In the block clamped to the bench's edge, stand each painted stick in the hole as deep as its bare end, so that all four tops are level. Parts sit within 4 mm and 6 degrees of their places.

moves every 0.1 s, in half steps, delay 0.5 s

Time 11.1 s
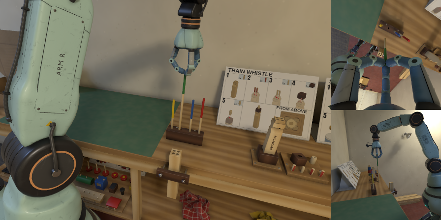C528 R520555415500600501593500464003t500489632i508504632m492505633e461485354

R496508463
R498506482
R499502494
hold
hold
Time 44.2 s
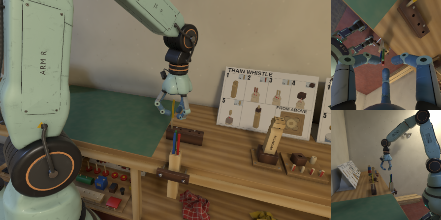C528 R512584399500600500600500499028t500477632i519511632m481511632e455482346

R501512563
R501510544
R501508532
R500506516
hold
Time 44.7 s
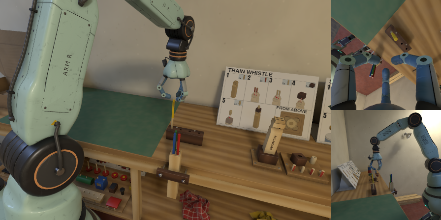C528 R513581427500600499600500497028t500477632i519511632m481511632e465489362

R500500500
hold
R500502500t500506500i496498500m504498500
R498518498
R496532496i496498500m504498500
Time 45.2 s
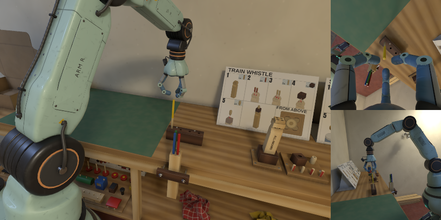C528 R513584436500600500600500497028t500477632i519511632m481511632e467491367

R498532496t500504500i496497500m504497500
R500524498500502500500i496497500m504497500
R500512500t500503500m504497500
Rt500504500i496498500m504498500
R500500500t500504500i496498500m504498500
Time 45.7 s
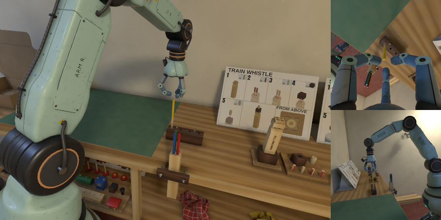C528 R513586436500600500600500497021t500482632i516510632m484510632e468492368

Rt500504500i496498500m504498500
Rt500504500i496498500m504498500
Rt500503498i496497497m505497497
Rt500509492i486492487m514492487
Rt500515486i479488477m521488477
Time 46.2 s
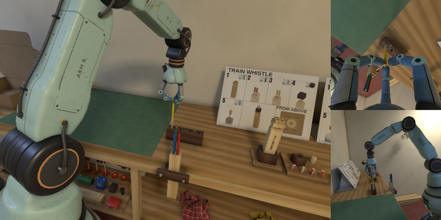C528 R513590435500600500600500497010t500487632i511507632m489506633e468492369

R500498500t500517486i478487477m522487476
R500480500t500516487m522487477
R500460500
R499442494
R502432484i478488478
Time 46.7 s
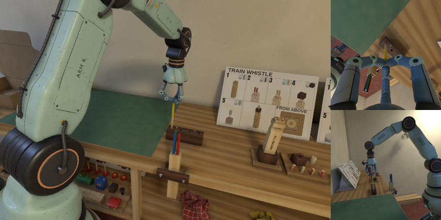C528 R513590435500600500600500497003t500490631i509505632m492505632e468492368

R509436455
R515450421500502502500
R517468401
R517482395498502500500
R515492395
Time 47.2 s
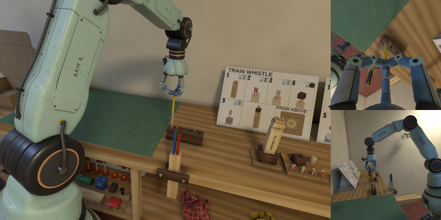C528 R513580434500600501600500497003t500491631i509505631m492505632e467491366

R513498395498502500500
R506504408
R500508428
R496508447
R494508463
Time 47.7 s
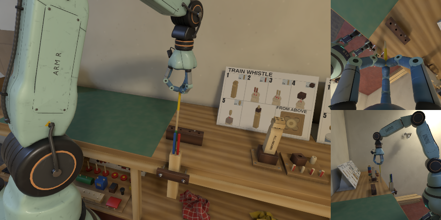C528 R517570408500600501600500495003t500491631i508505631m492505632e457483349

R496506481
hold
R500500500
hold
hold
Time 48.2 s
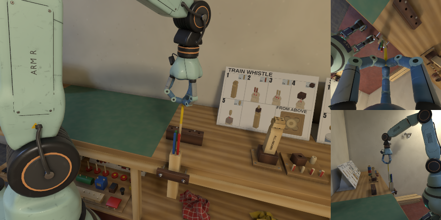C528 R517572390500600501600500494003t500491631i508505631m492505632e450480342

R502504498
R504508498
R504510498
R502512498
R500512498
R500512500
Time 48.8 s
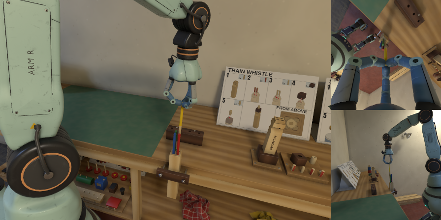C528 R517572389500600500600500494003t500491631i508505631m492505632e449480342

R500512500
R500508500
hold
hold
R498502500
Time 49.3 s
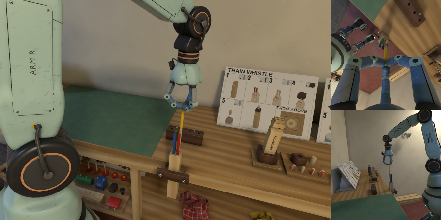C528 R518574388500600500600500494003t500491631i508505631m492505632e450481343

R496518500
R494538501
R496560502
R498574500
R498566500
R500548500
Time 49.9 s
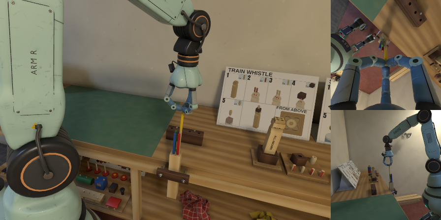C528 R518577388500600500600500494003t500491631i508505631m492505632e451481343

R500530500
R498518500
R500508500
R500502500
hold
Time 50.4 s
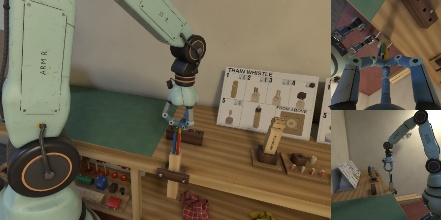C528 R517593389500600500600500495003t500491631i508505631m492505632e457482348

hold
Rt500508494i487493490m513493489
R500498500t500500499i499500500m501500500
Rt500498500i502501500m498501500
R500494500t500496500i504502500m496502500
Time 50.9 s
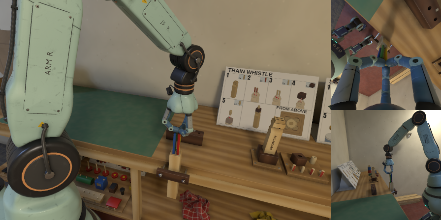C528 R517596389500600500600500494003t500491631i508505631m492505632e458483348

R500480500t500489502i509505500m490506500
R500466500502500496500t500478502i521512501m479512501
R502458500509500487500t500478507i524514511m476514511
R502452502516500480500t500481510i518511511
R504448502521500476500
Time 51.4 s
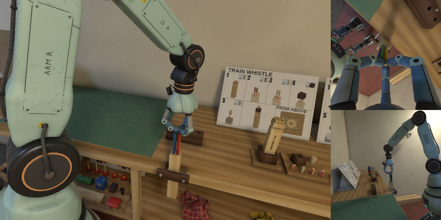C528 R517596389500600500600500495007t500489632i510506632m490506632e458483348

R506450505521500474500i503502503
R508452505519500474500m500500501
R509450507521500474500t500499500
R509452509521500476500t500500499
R511454509519500476500t500499500
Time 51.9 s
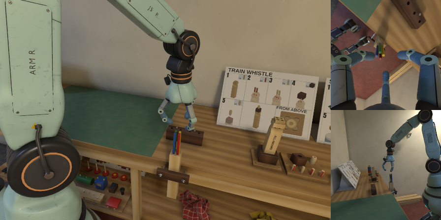C528 R517585389511599509599490494062t500462641i534520642m465520642e450480342

R515454512521500474500
R515458512521500476500
R513462509517500478500
R511474507512500483500
R507484507507500491500
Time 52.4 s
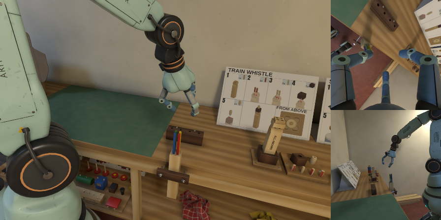C528 R520572392534590527594468490066t500460643i536521643m464520643e434479331

hold
R500500500
hold
hold
hold
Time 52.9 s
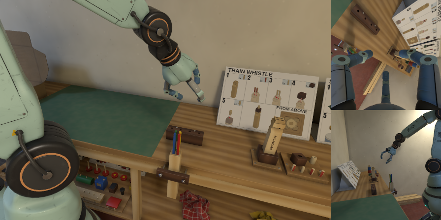C528 R524562395550577540587453484067t500459643i536521643m464520643e426481326

hold
hold
hold
hold
hold
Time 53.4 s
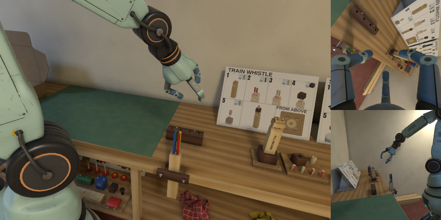C528 R525561395550577540586452484067t500459643i536521643m464520643e425481325

hold
hold
hold
hold
hold
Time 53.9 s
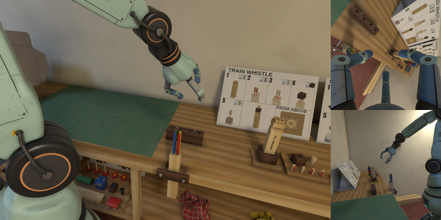C528 R525561395550577540586452484067t500459643i536521643m464520643e425481325

done
